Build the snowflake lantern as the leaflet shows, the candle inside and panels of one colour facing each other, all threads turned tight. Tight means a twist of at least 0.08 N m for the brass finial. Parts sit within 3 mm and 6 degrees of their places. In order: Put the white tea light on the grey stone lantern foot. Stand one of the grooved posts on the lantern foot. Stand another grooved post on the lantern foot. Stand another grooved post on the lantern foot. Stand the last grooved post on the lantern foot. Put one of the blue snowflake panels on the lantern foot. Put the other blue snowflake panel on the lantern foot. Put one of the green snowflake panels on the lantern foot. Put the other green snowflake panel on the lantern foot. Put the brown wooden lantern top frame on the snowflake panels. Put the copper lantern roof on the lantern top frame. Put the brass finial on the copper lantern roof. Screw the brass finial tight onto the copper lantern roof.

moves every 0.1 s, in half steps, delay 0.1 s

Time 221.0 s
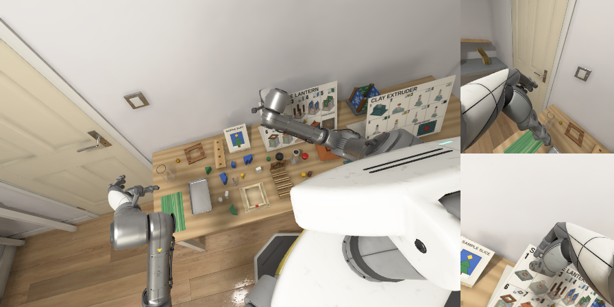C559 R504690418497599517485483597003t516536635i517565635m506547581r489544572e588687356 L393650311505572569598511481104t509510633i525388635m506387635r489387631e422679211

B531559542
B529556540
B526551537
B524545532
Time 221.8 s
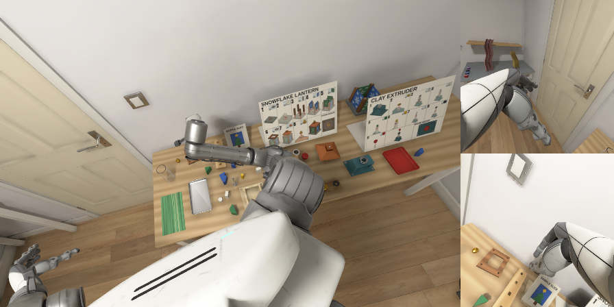C559 R427690390494598516466483592003t516536635i517565635m506547581r489544572e519687345 L340650262491572569599511501104t509510633i525388635m506387635r489387631e387679169

B504507505
hold
hold
hold
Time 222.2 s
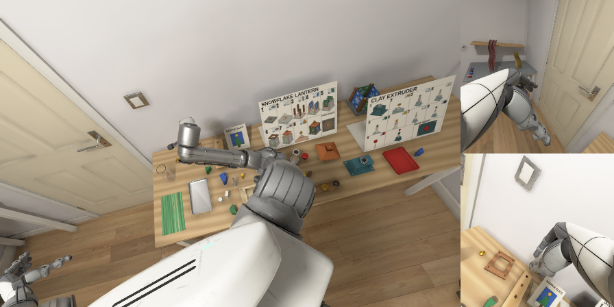C559 R423690388494599516464483592003t516536635i517565635m506547581r489544572e512687343 L338649259490572568599511503104t509510633i525388635m507387635r489387631e384679165

R499498497
hold
hold
hold
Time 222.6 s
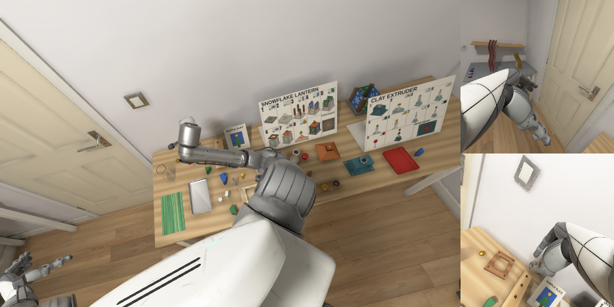C559 R423690388494599516464483592003t516536635i517565635m506547581r489544572e512687343 L337649259490572568599511503104t509510633i525388635m506387635r489387631e384679165

hold
Rt500499500i500502501
Rt499491501i499511502
Rt496476503i498527503
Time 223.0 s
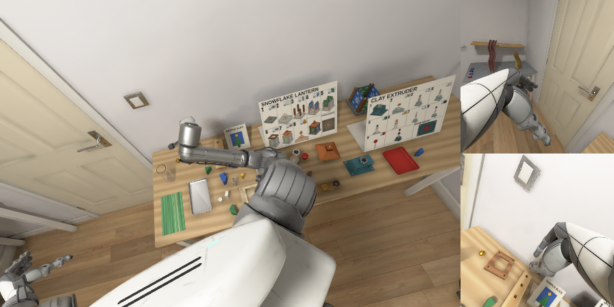C559 R423690388494599516464483592004t516536635i517566636m506547581r489544572e512687343 L338649259490572568599511503104t509510633i525388635m507387635r489387631e384679165

Rt494464501i499538500
Rt494464497i500533497
Rt497476496i501521496
hold
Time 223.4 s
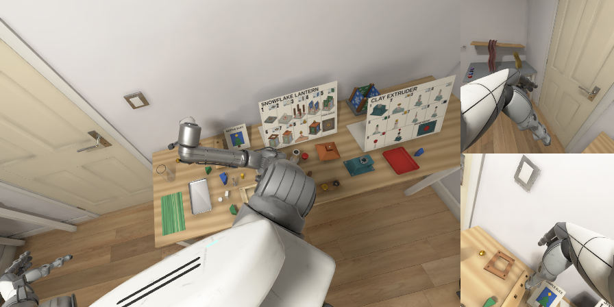C559 R423690388494599516464483592066t509494634i516607636m506547581r489544572e512687343 L337649259490572568599511503104t509510633i525388635m507387635r489387631e384679165

hold
hold
R497510501t501504501i500497501
R494522504498500499500t501508501i500493501
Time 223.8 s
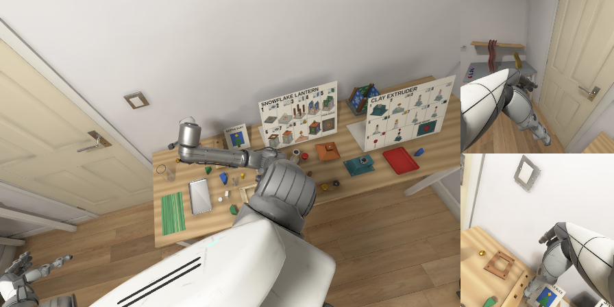C559 R423690388494598516464483592072t509491633i517611635m506547581r489544572e512687343 L337649259490572568599511503104t509510633i525388635m506387635r489387631e384679165

R493536505t502510500i500491500
R489544508496500498500t502510500i500490500
R487552509496500500500t502509500i500491499
R486556511496500500500t502509497i500490496
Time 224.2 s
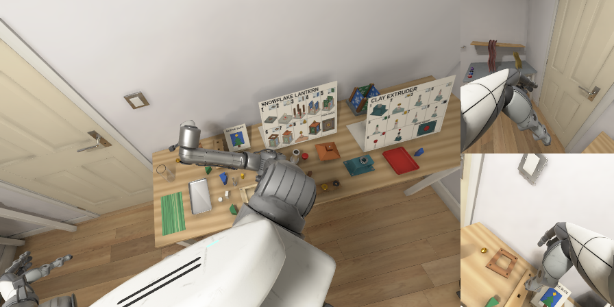C559 R420700390495599513464486592052t511504634i517597636m506547581r489544572e511688341 L337649259490572568599511503104t509510633i525388635m506387635r489387631e384679165

R486560511496500498500t502510493i499489492
R486560511496498498500t503510490i500490490e491502496
R484560510496498500500t502510491i500491492e490502497
R486560511496500500500t502509495i500497497e487504496
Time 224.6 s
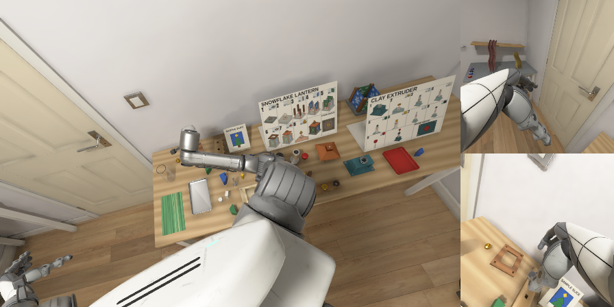C559 R417712392496599510463489592033t514516626i516584626m506547581r489544572e510689340 L337649259490572568599511503104t509510633i525388635m507387635r489387631e384679165

R486560511496500500500t500501501i500499500m501500498r500500499e483504494
R486560511496500498500t499495502i500500499m501500500r500499500e482502495
R486560511496500498500t500498499i501497499r500499500
R486560511496500500500t500502497r500500501
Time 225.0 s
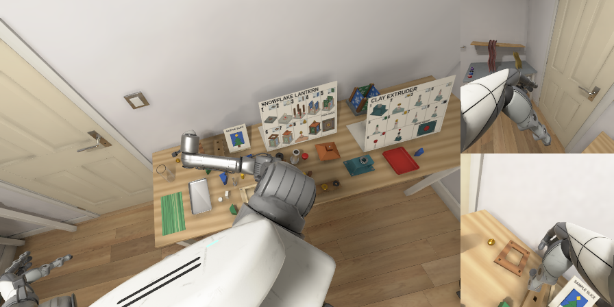C559 R413727395498600506463494593031t514517624i517581624m507547580r489543571e507690338 L337649259490572568599511503104t509510633i525388635m506387635r489387631e384679165

R483560512496500500500t501505498i500497500r500501500
R483560512t501504499i500498500
R486560511498500499500
R487556509496500500500t500502500
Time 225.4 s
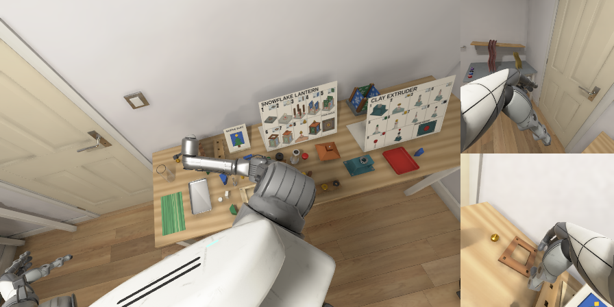C559 R409741398499600503463497593024t515522622i517578624m507547581r489544571e501690337 L337649259490572568599511503104t509510633i525388635m507387635r489387631e384679165

R488548510496500500500t500499500i500499500
R490542506t500503500i501495499m500500498r500500498
R493530505500500500500t500501500i500499500m499500500r500499500
R496520503i500501500
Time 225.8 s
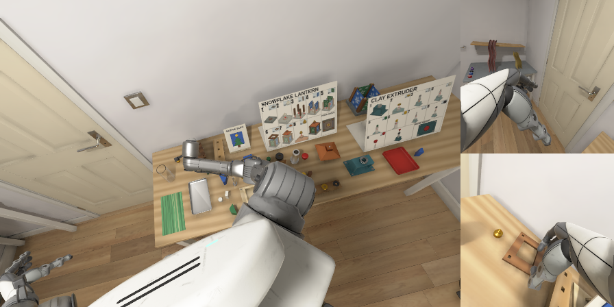C559 R407750400500600500463499593021t515524622i518575623m507547580r489544570e496690336 L337649259490572568599511503104t509510633i525388635m506387635r489387631e384679165

R499508502500500500500r500500501
hold
hold
hold
R501520498
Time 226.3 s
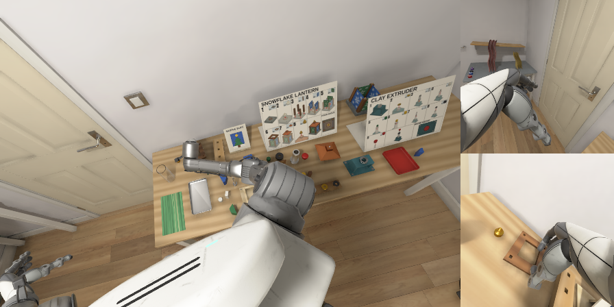C559 R406752400500600500463500593022t515523622i517577623m506547580r489543571e495690336 L337649259490572568599511503104t509510633i525388635m506387635r489387631e384679165

R500544496
R498558495499498502500
R499560497e473496495
R503550499500500500500
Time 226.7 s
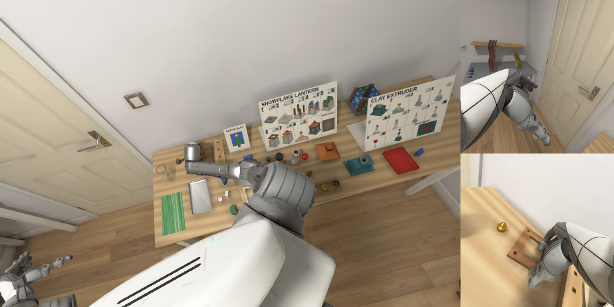C559 R406760399500600500463500593022t515523622i517577623m506547580r489544571e492690334 L337649259490572568599511503104t509510633i525388635m506387635r489387631e384679165

R503536499
R501518498
hold
R504502497
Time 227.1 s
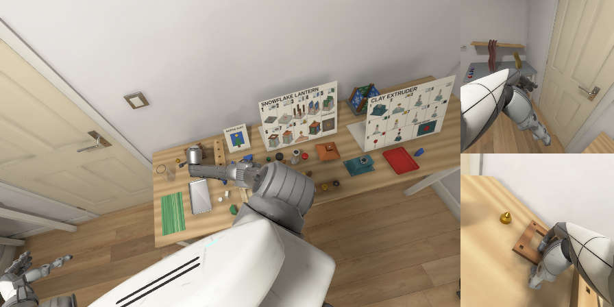C559 R406768400500600500463500593022t515524622i517577623m506547581r489544571e488690334 L337649259490572568599511503104t509510633i525388635m506387635r489387631e385679165

Rt500502500i500499501
Rt501505500i500496501
hold
Rt501505500i501496500
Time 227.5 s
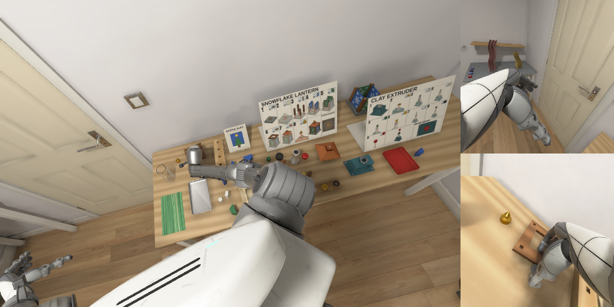C559 R406768400500600500463500593019t516527622i517576623m506547580r489544571e489690333 L337649259490572568599511503104t509510633i525388635m506387635r489387631e385679165

Rt501504500i501495500
Rt501504500
Rt501504500i500496500
Rt501504501i500496501
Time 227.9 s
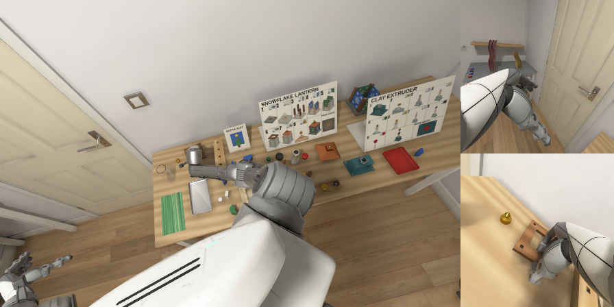C559 R406768400500600500463500593011t517532622i518572623m506547580r489544571e489690333 L337649259490572568599511503104t509510633i525388635m506387635r489387631e385679165

Rt500501500i499500500
Rt500507498i501493498m501500498r500500498
Rt501514495i502486494m501500496r500500497
Rt501518493i503481492r500500497
Rt501517494i503483493m500500496r500500497
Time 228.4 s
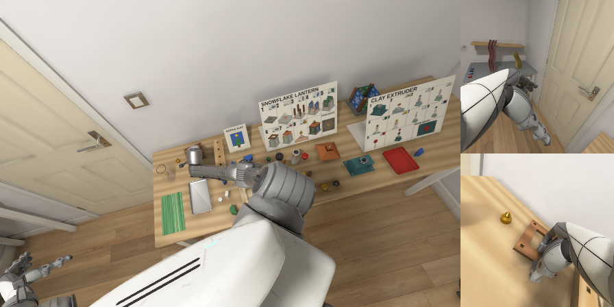C559 R406768400500600500463500593008t517534622i518571622m507547577r489544569e489690333 L337649259490572568599511503104t509510633i525388635m506387635r489387631e385679165

Rt501518494i503482493m500500497r500500497
Rt501518494m500500497r500500497
Rt501518494m500500497r500500497
Rt501518494m500500497r500501497
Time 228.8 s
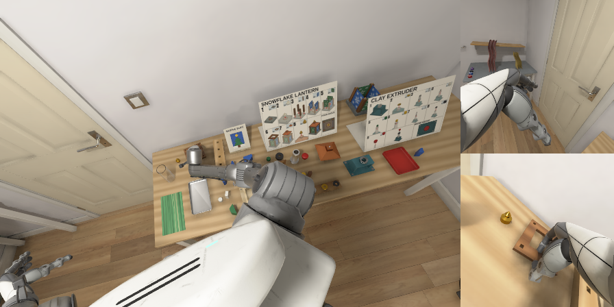C559 R406768399500600500463500593008t517534622i518570622m507547574r489544565e489690333 L337649259490572568599511503104t509510633i525388635m506387635r489387631e385679165

R503498499t501518494m500500497r500501497
R503482499t501518494m500500497r500501497
R503462499t501518493m500501497r500501498
R503450499t501519493
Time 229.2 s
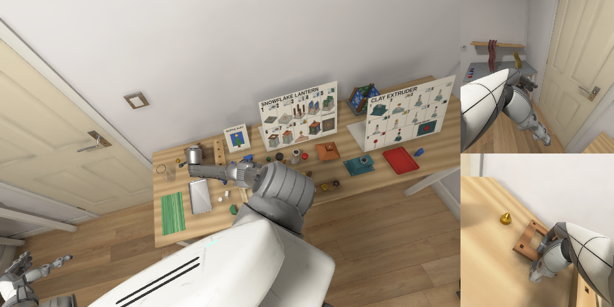C559 R406766399500600500463500593008t517534622i518570623m507547570r489545562e489690334 L337649259490572568599511503104t509510633i525388635m507387635r489387631e385679165

R504452497t501519493m500501499r500502499
R503470499t501519493m500501499
Rt501519493
Rt501519493
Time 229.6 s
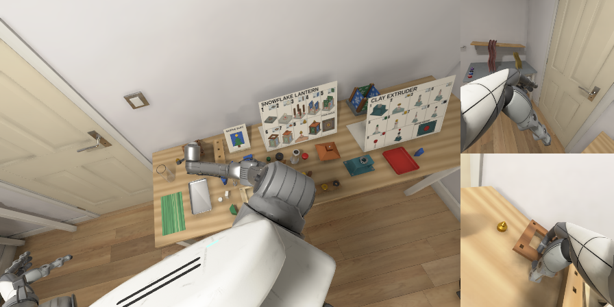C559 R406758399500600500463500593009t517534622i518570623m507548568r489547560e493690335 L338649259490572568599511503104t509510633i525388635m506387635r489387631e385679165

R501498498t501519493
R505494498500498500500t501519493
R519476503500494500500t501519493
R536456509500488500500t501519493
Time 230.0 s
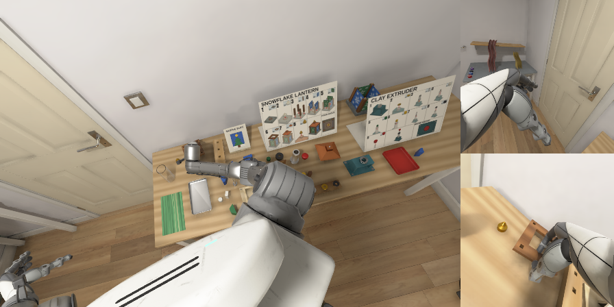C559 R407758399500600500462500592009t517534622i518570623m507548568r489547560e493690335 L337649259490572568599511503104t509510633i525388635m507387635r489387631e385679165

R554436514500480500500t501519493e578488537
R565422517500472500500t501519493e595476548
R572414516499468502500t501519493e602464551
R573410514499464502500t501519493e603452554
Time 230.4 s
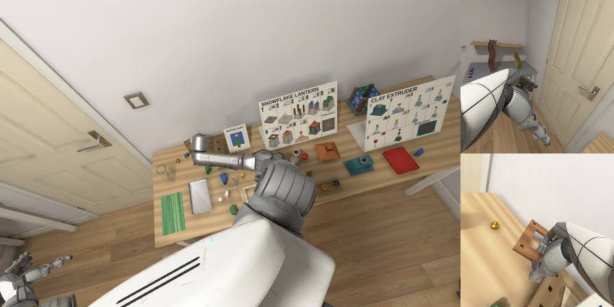C559 R418744403500600501447499585009t517534622i518570623m507548567r489547560e509688342 L338649259490572568599511503104t509510633i525388635m507387635r489387631e384679165

R572414509498462499500t501518493
R567418505498462499500t501518493
R564422501498460499500t501519493
R564426498498460499500t501519493
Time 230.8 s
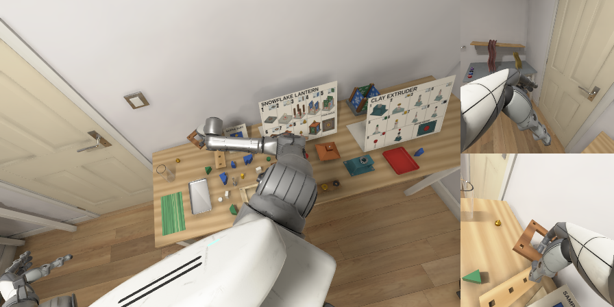C559 R432726404500600501426499568009t517534622i518570623m507548567r489547560e531677352 L338649259490572568599511503104t509510633i525388635m506387635r489387631e385679165

R561428499497460501500t501519493
R558432496497460501500t501518493
R556434495497460501500t501518493
R555436494498462499500t501519493
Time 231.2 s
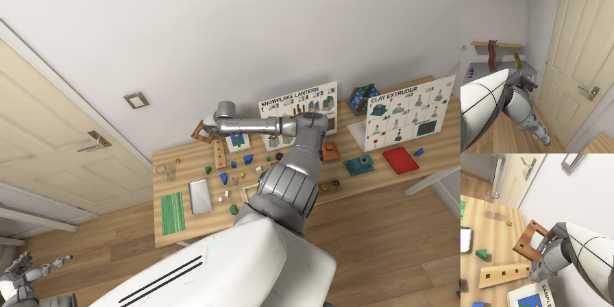C559 R445712404500600501410499543009t517534622i518570623m507548567r489547560e548659360 L338649260490572568599511503104t509510633i525388635m507387635r489387631e384679165

R553438493498462499500t501519493
R550438489497460501500t501519493
R548440488497460501500t501518493
R549442491498462499500t500518493
